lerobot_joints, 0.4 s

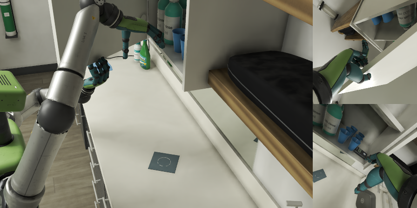R joints 156 12 -108 50 106 -92 41, 520 -104 1607, 24 -3 -97, 96 -12 24, 96, tips 15 -12 123, 21 106 124, 4 106 125, -13 107 122, -28 104 102. L joints 67 54 -53 126 89 31 172, 441 135 1488, -9 -4 100, -49 87 -1, 38, tips 15 -20 124, 21 -73 125, 4 -73 125, -12 -74 122, -27 -76 109. Camera 70 -1073 2072, 39 75 -53, 89 -45 1
{"right_j1.pos": 156.2, "right_j2.pos": 12.0, "right_j3.pos": -107.6, "right_j4.pos": 50.4, "right_j5.pos": 106.1, "right_j6.pos": -92.2, "right_j7.pos": 40.6, "right_grip.pos": 100, "right_thumb_x.pos": 14.9, "right_thumb_y.pos": -12.1, "right_thumb_z.pos": 123.0, "right_index_x.pos": 21.1, "right_index_y.pos": 105.7, "right_index_z.pos": 124.2, "right_middle_x.pos": 3.9, "right_middle_y.pos": 106.3, "right_middle_z.pos": 125.3, "right_ring_x.pos": -12.5, "right_ring_y.pos": 106.7, "right_ring_z.pos": 121.6, "right_little_x.pos": -28.1, "right_little_y.pos": 104.4, "right_little_z.pos": 102.2, "left_j1.pos": 67.2, "left_j2.pos": 54.3, "left_j3.pos": -52.8, "left_j4.pos": 125.6, "left_j5.pos": 88.5, "left_j6.pos": 30.6, "left_j7.pos": 172.4, "left_grip.pos": 40, "left_thumb_x.pos": 14.7, "left_thumb_y.pos": -20.1, "left_thumb_z.pos": 124.3, "left_index_x.pos": 21.0, "left_index_y.pos": -73.4, "left_index_z.pos": 125.4, "left_middle_x.pos": 4.0, "left_middle_y.pos": -73.1, "left_middle_z.pos": 125.2, "left_ring_x.pos": -12.5, "left_ring_y.pos": -73.7, "left_ring_z.pos": 121.7, "left_little_x.pos": -27.4, "left_little_y.pos": -75.8, "left_little_z.pos": 109.4}

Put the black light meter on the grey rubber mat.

{"right_j1.pos": 147.8, "right_j2.pos": 8.9, "right_j3.pos": -108.3, "right_j4.pos": 45.4, "right_j5.pos": 99.1, "right_j6.pos": -83.6, "right_j7.pos": 41.6, "right_grip.pos": 100, "right_thumb_x.pos": 14.9, "right_thumb_y.pos": -12.0, "right_thumb_z.pos": 123.1, "right_index_x.pos": 21.1, "right_index_y.pos": 105.6, "right_index_z.pos": 124.3, "right_middle_x.pos": 3.9, "right_middle_y.pos": 106.3, "right_middle_z.pos": 125.3, "right_ring_x.pos": -12.6, "right_ring_y.pos": 106.7, "right_ring_z.pos": 121.6, "right_little_x.pos": -28.1, "right_little_y.pos": 104.3, "right_little_z.pos": 102.2, "left_j1.pos": 67.2, "left_j2.pos": 54.3, "left_j3.pos": -52.8, "left_j4.pos": 125.7, "left_j5.pos": 88.5, "left_j6.pos": 30.6, "left_j7.pos": 172.4, "left_grip.pos": 39, "left_thumb_x.pos": 14.7, "left_thumb_y.pos": -20.5, "left_thumb_z.pos": 124.3, "left_index_x.pos": 21.0, "left_index_y.pos": -73.1, "left_index_z.pos": 125.8, "left_middle_x.pos": 4.0, "left_middle_y.pos": -73.7, "left_middle_z.pos": 124.9, "left_ring_x.pos": -12.5, "left_ring_y.pos": -73.6, "left_ring_z.pos": 121.7, "left_little_x.pos": -27.3, "left_little_y.pos": -75.7, "left_little_z.pos": 109.4}
